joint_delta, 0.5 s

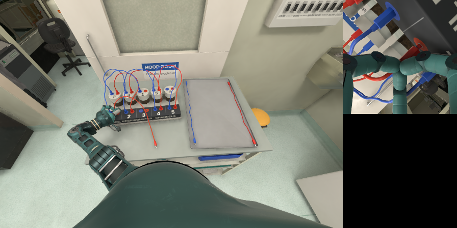R joints -47 45 35 -82 -98 -24, 623 260 951, 86 -24 -45, 8 93 -36, 2, tips 0 -8 138, 8 5 133, -9 5 139. Torso joints 686. Base. Head -8 54. Camera 100 -11 1571, 58 -8 -81, -14 -99 0

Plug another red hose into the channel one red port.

R525518533606511373498t500511493i496498497m515492488 B500500500
